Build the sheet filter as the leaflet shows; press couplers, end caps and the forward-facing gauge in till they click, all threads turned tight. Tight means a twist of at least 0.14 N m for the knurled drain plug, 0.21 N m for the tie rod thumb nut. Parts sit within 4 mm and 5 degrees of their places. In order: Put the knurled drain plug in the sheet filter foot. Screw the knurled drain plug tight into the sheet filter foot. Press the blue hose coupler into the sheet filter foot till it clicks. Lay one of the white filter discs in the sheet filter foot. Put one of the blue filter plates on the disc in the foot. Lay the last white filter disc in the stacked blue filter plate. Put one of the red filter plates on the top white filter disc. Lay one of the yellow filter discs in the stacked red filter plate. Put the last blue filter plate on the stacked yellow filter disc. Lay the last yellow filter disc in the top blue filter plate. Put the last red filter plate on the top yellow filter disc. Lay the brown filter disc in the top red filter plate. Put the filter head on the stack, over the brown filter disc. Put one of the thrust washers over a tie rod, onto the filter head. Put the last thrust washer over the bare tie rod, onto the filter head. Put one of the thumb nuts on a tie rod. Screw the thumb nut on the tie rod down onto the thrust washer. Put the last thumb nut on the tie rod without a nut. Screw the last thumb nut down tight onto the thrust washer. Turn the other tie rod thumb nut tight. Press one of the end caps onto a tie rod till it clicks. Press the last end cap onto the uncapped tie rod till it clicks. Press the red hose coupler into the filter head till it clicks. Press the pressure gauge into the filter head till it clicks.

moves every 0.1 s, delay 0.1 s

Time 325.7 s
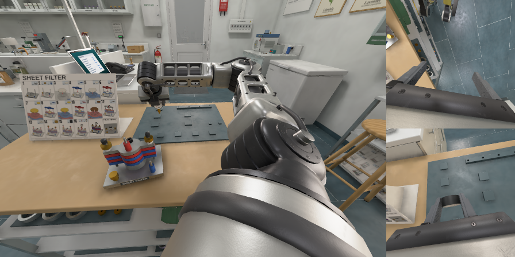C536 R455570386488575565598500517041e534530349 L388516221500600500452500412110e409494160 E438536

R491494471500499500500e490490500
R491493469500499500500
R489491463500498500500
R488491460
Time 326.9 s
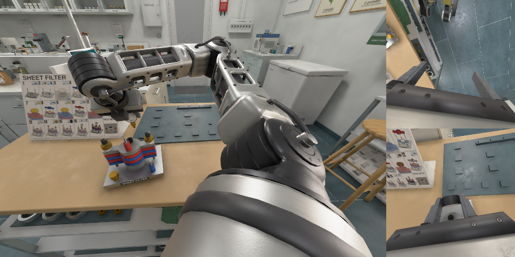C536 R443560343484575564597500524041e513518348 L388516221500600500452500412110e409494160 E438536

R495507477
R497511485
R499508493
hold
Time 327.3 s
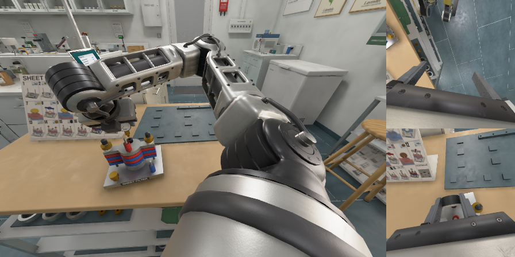C536 R441563334483575564597500525041e505516346 L388516220500600500452500412110e409494160 E438536

R500500500
hold
R500501500
R500503500500499500500
R500506501
R500508501
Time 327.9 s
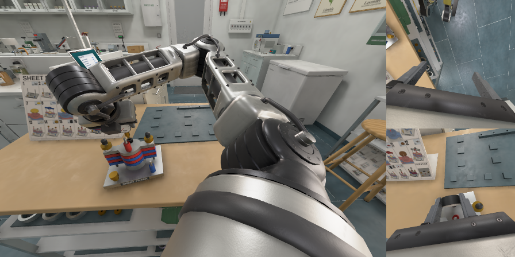C536 R441564334483575563596500526041e505517346 L388516221500600500452500412110e409494160 E438536

R500509500
R500511500
R500513500
R500512500
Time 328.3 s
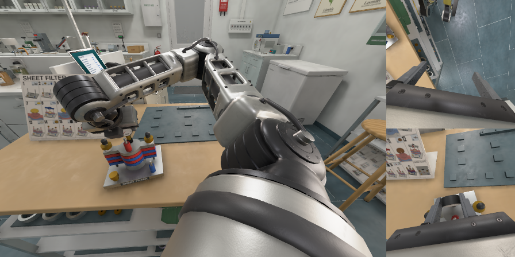C536 R441568335483575564597500526041e504518347 L388516221500600500452500412110e409494160 E438536

R500514500
R500514500
hold
hold
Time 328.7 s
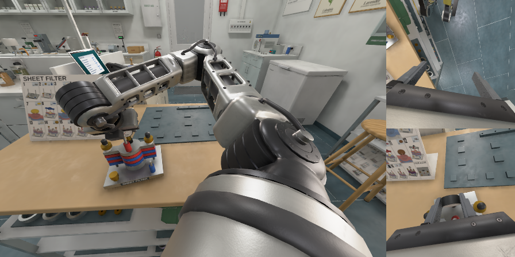C536 R440568335482573565597501526041e503519347 L388516221500600500452500412110e409494160 E438536

R500510500
R500506500
R500501500
R500498500e502495499
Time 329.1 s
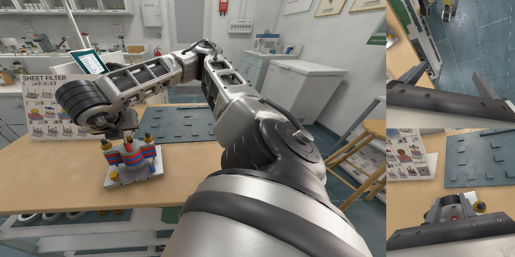C536 R441568335482574565597501526041e504519347 L388516220500600500452500412110e409494160 E438536

R500497500
hold
hold
R500500500500500500500
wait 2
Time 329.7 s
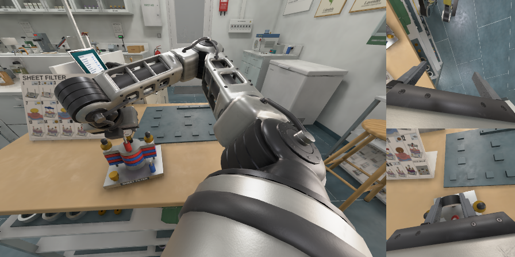C536 R441568334483575563597500526041e504518346 L388516221500600500452500412110e409494160 E438536

hold
R500500500500500500510
hold
hold
hold
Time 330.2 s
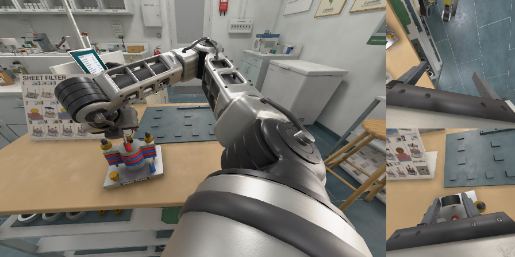C536 R441568335483575563597500526051e504518346 L388516221500600500452500412110e409494160 E438536

R500497500
R500488500500500499500
R499477498
R497466493e499476491
R493462484e494461483
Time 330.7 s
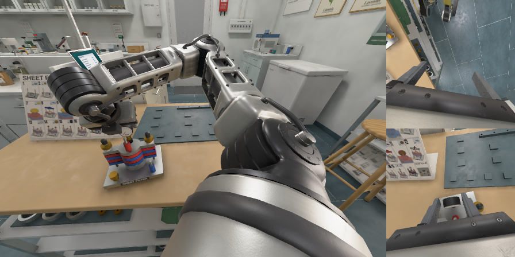C536 R440563334483576563597500526051e505516346 L388516220500600500452500412110e409494160 E438536

R486469470e482455474
R481480460e471462469
R480486457e469467466
R482488462e473474468
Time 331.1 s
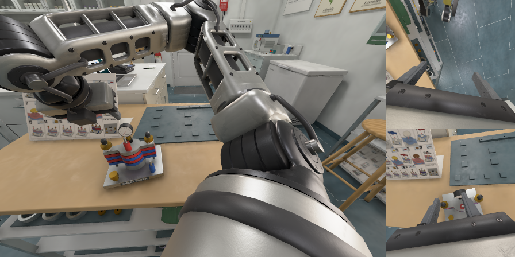C536 R435549323483575564597500526051e497499336 L388516221500600500452500412110e409494160 E438536

R487491472e481484477
R492496483
R496499493
hold
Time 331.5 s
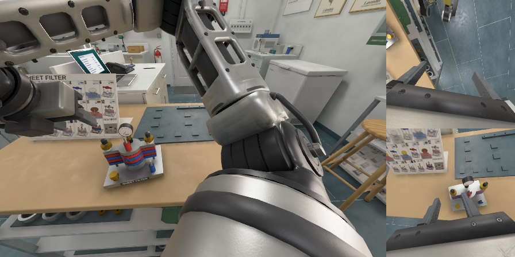C536 R429546310483575563597499526051e488491325 L388516221500600500452500412110e409494160 E438536

R500500500
hold
hold
hold
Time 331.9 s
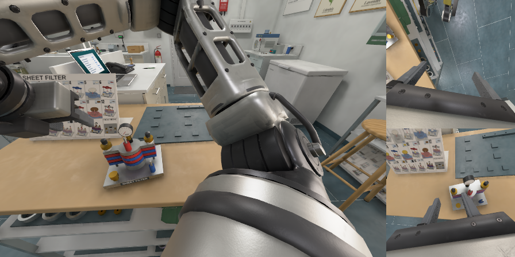C536 R429546310483576563597500526051e488491325 L388516221500600500452500412110e409494160 E438536

hold
hold
hold
hold
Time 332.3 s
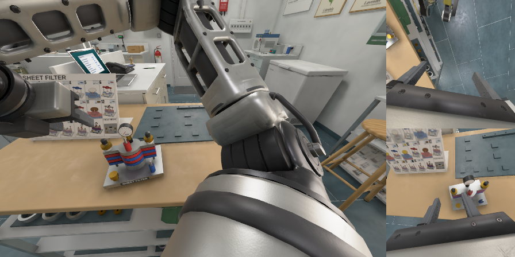C536 R429546310483576563597500526051e488491325 L388516221500600500452500412110e409494160 E438536

done
